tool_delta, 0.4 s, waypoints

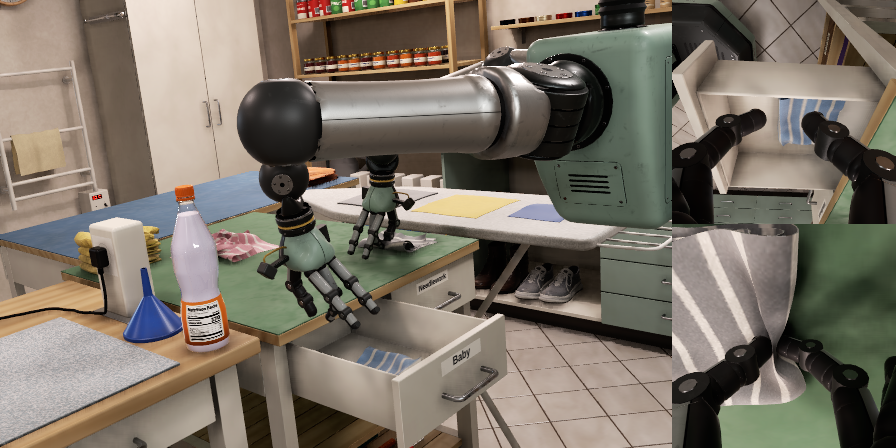R 62 469 1677, -9 99 9, -68 0 -73, 0, tips 0 -17 144, 23 88 141, 0 1 145, -23 86 142. L -70 415 1115, 13 98 13, -71 0 71, 26, tips 0 23 145, 23 -103 129, 0 -21 146, -23 -103 129. Base. Camera 1347, -2 24 97, 99 10 0

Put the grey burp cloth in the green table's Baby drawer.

R500518490498501499499t500510496i500496502m500484491r500499500 L500500500500500500501t500500500i500500501m500500500r500501500 B500500500
